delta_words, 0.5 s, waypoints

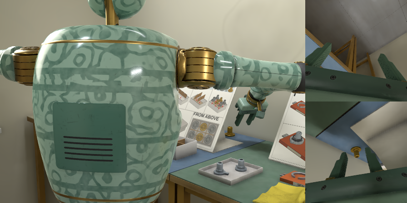R 362 381 1522, -19 82 54, -95 0 -32, 42. L -395 375 1528, 1 100 0, -99 1 16, 110. Base. Camera 471, 0 19 98, 100 0 0

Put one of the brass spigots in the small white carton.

R left 19 down 41 away 85 tipaway 2 ccw 2 tipleft 1 L right 0 tipaway 0 B500500500
